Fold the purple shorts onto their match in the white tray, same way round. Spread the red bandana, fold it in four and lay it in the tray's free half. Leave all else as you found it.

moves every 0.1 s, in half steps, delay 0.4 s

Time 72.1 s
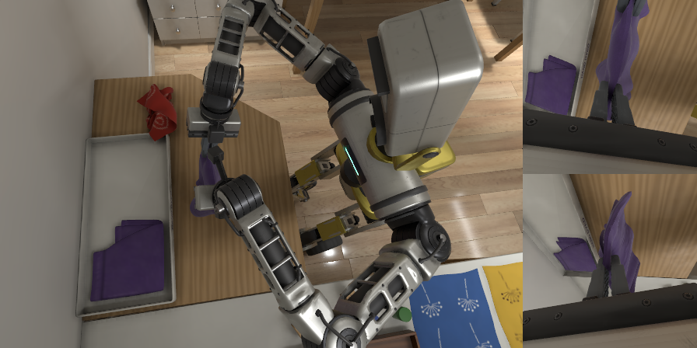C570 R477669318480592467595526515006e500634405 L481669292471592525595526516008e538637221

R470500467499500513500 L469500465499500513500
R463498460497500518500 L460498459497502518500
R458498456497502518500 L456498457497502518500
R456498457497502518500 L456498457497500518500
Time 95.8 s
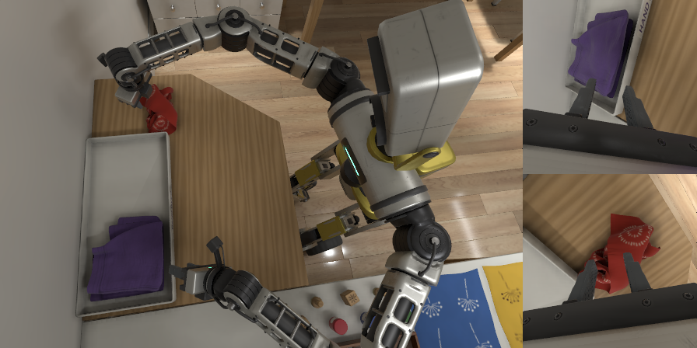C570 R420701378489597519539487591040e493646396 L460695251429567521570571510041e559660199

R489516528494520506500
R492512521495514503500
R495510515497510502500
hold
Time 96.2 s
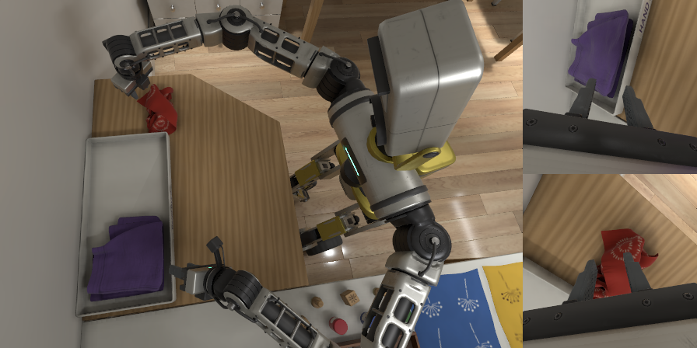C570 R417703387486598516557495582040e494648399 L460695251429567521570571510041e559660199

hold
R500500500
hold
hold
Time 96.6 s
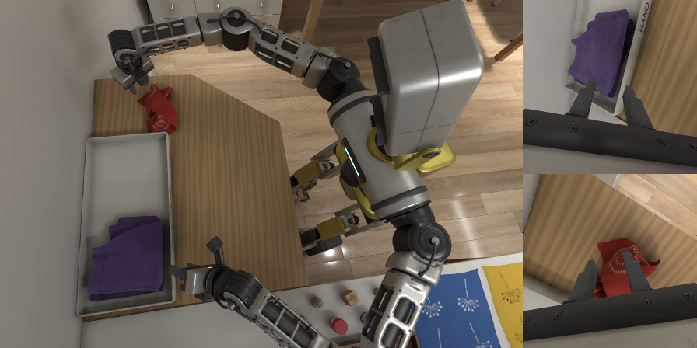C570 R415705392485598514565499576040e494650400 L460695251429567521570571510041e559660199

R496504500
R493510500500502500500
R488518500
R488522503
R492524503500502500500
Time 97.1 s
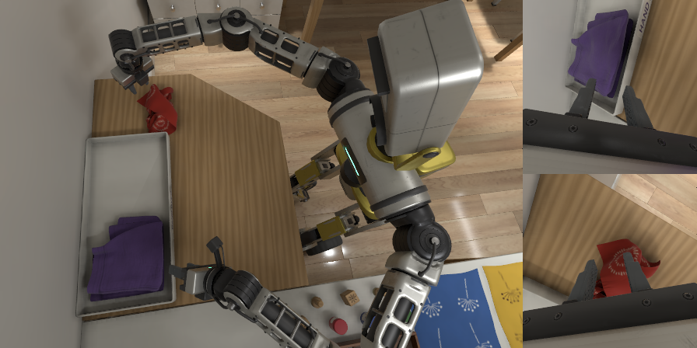C570 R415706392485598514566500575040e494650400 L460695251429567521570571510041e559660199

R495524503
R499526503
R503526501
R506526501
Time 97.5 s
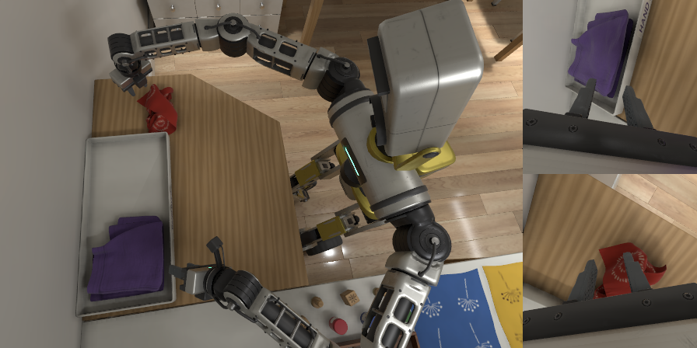C570 R413710392485598514567500574040e492652397 L460695251429567521570571510041e559660199

R506526501
R504526502
R504526502
R503522501
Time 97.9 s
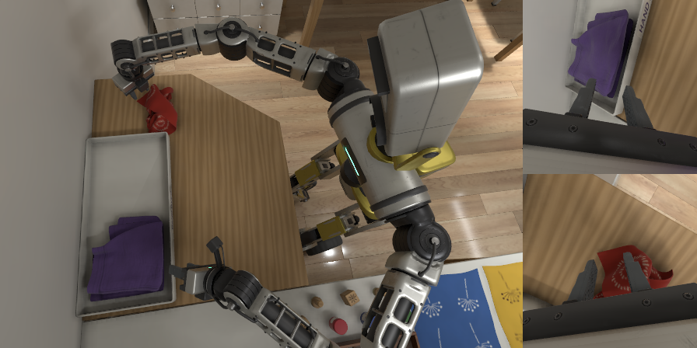C570 R413716393485598514568500573040e492654396 L460695251429567521570571510041e559660199

R502518499
R502516499
R500512500
hold
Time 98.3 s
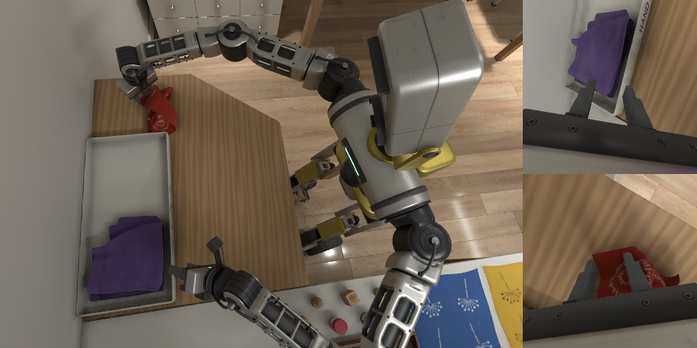C570 R414721393485598514568500573040e492657397 L460695251429567521570571510041e559660199

R500502500500500500497
hold
hold
hold
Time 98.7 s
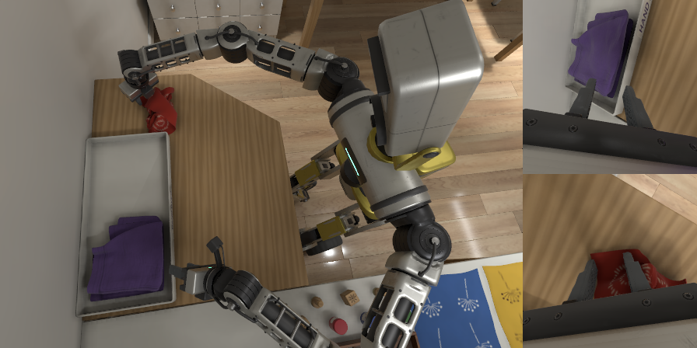C570 R414724393485598514568500573040e492658397 L460694251429567521570571510041e559660199

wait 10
R500504500500500500495
hold
R500504500500500500496
R499504498
R497504499502500499495
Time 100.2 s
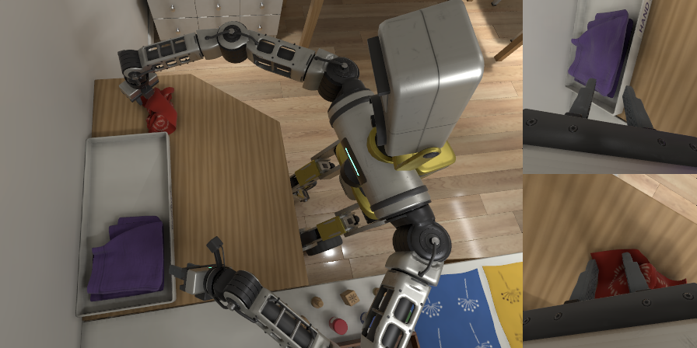C570 R414724393485598514568500573037e492658397 L460694251429567521570571510041e559660199

R496504498
R499504498500500500496
R499504498 L498500501
R499504498500500500495
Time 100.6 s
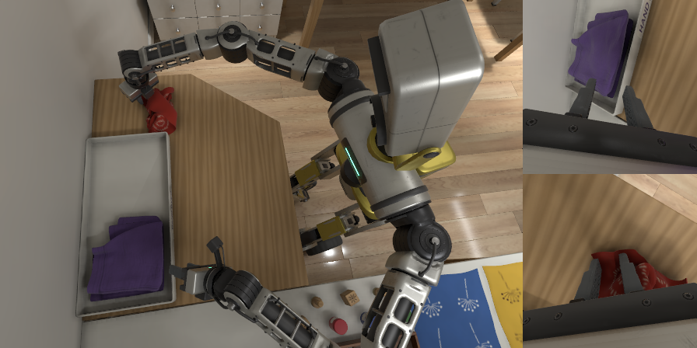C570 R414724393484598514568500573023e492658397 L461694251429567521570571510041e559660199

R498504497
R498504497500500500493
R497504495500500500493
R495504496
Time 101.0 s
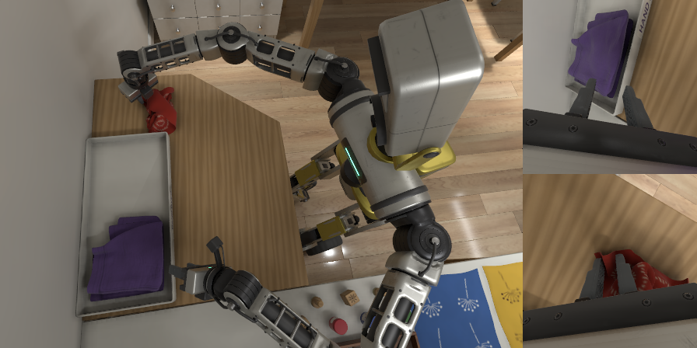C570 R413724393484598514568500573014e492658396 L460694251429567521570571510041e559660199

hold
R499504498
hold
hold
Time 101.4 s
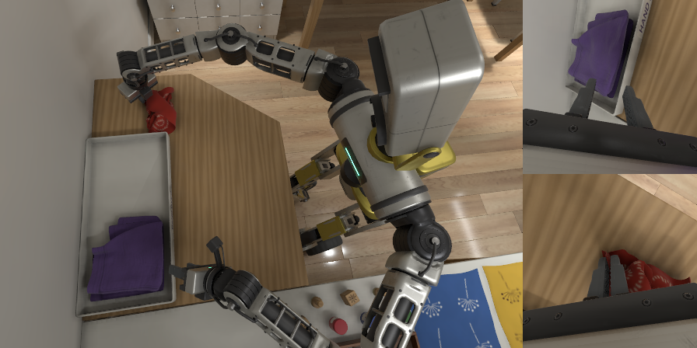C570 R413724392484598514568500573005e492658395 L460694251429567521570571510041e559660199

hold
R502490499
R503474498
R507452496500500500495e505468511 Le498500501
R509440492
R512434493
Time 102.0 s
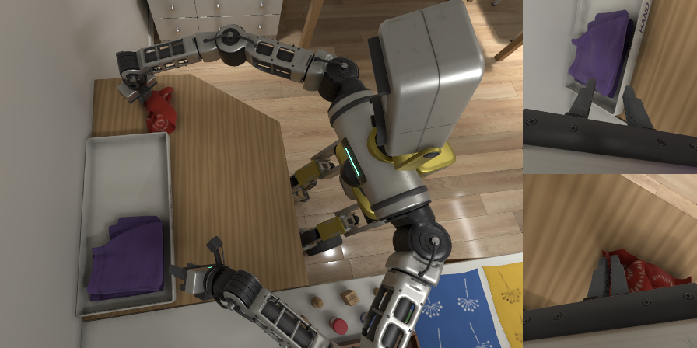C570 R413724392484598514568500573005e491658395 L460694251429567521570571510041e559660199

R515436493
R515436490498500501500
R515438490497502502500
R517438489496504505500
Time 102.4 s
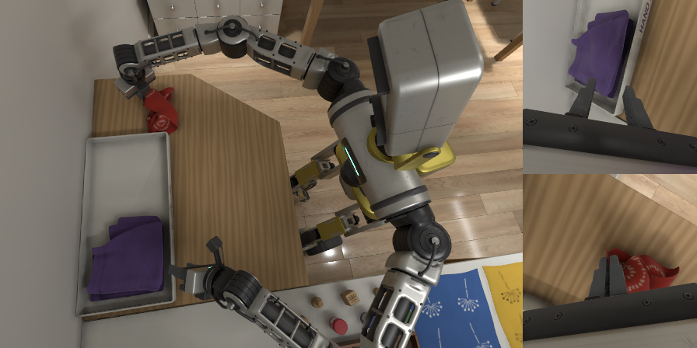C570 R414715391484598514568500573003e493653398 L460694251429567521570571510041e559660199

R519438488494506506500
R523438488493506507500
R525438487493504507500
R526438486494504506500
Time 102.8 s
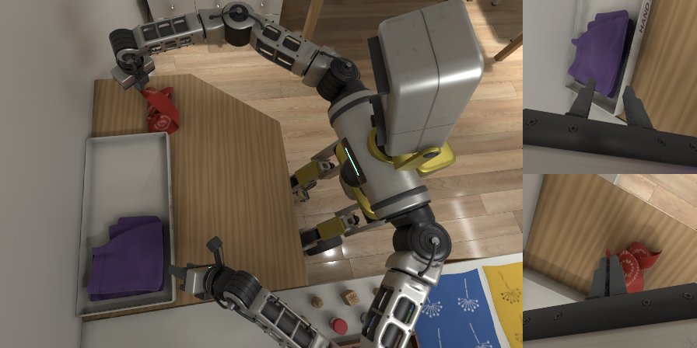C570 R417701389483598513569502573003e495646402 L460694251429567521570571510041e559660199

R526438486494506506500
R528440485494506506500
R530442484494504506500
R530446481495504508500
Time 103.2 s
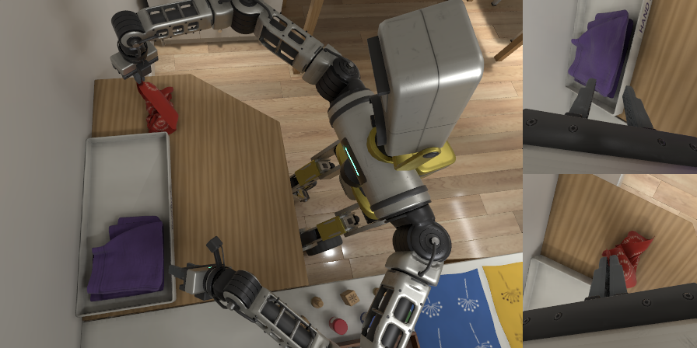C570 R422687386478597509571509570003e500642409 L460694251429567521570571510041e559660199

R530446481495504508500
R530450481494506506500
R531452478493506507500e517484513
R531454474491506508500
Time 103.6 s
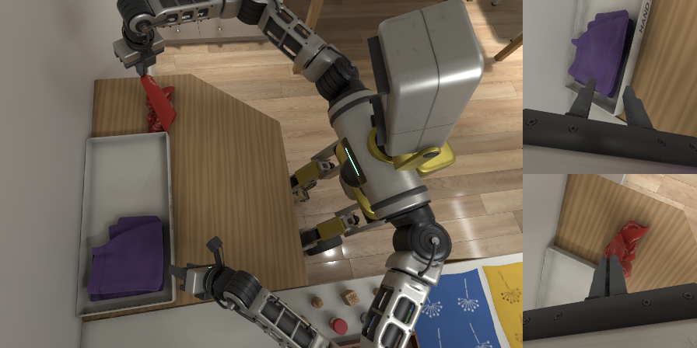C570 R428674383474596507573515567003e504638413 L460694251429567521570571510041e559660199

R532454473490506506500
R533456470490506506500
R535456466491504508500
R538456462491504508500
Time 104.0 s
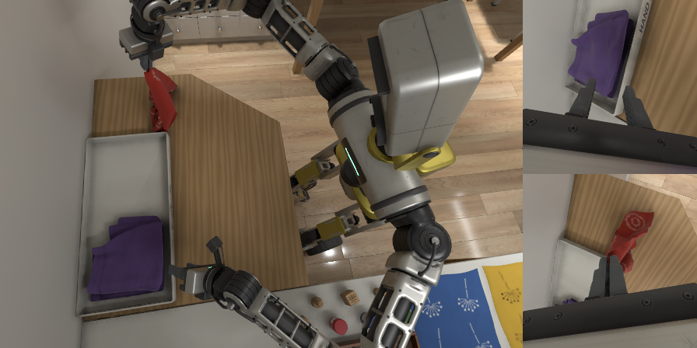C570 R434664379469595504574521563003e507635416 L460694251429567521570571510041e559660199

R538458459490506506500
R539460457488506507500
R539462454488506507500
R539462454491506508500
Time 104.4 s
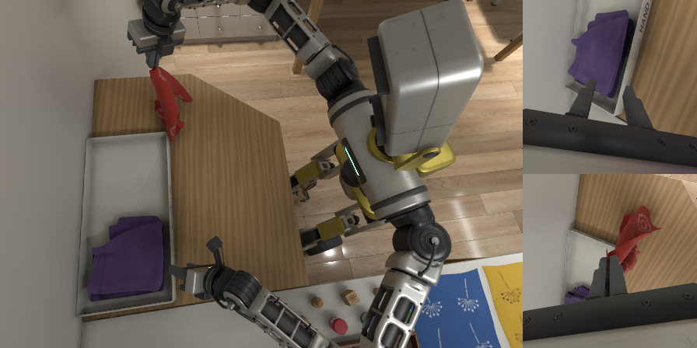C570 R441654373464593499575530558003e510633417 L460694251429567521570571510041e559660199

R538466452491506508500
R537470450490504506500e504478491
R536474452490504506500
R536478452491506508500
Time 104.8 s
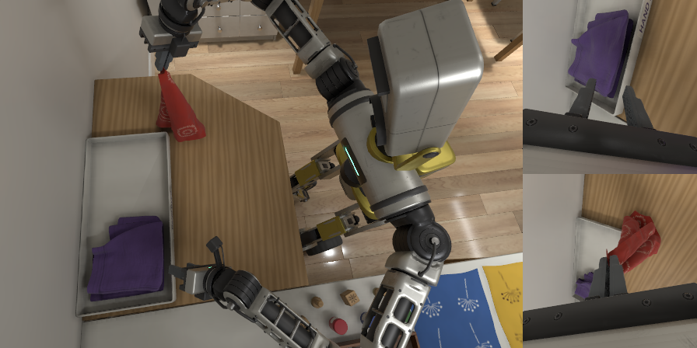C570 R451644362457590493576540552003e511630417 L460694251429567521570571510041e559660199

R536482452491506508500
R535484450490504506500
R533486448490502504500
R532488446490502504500
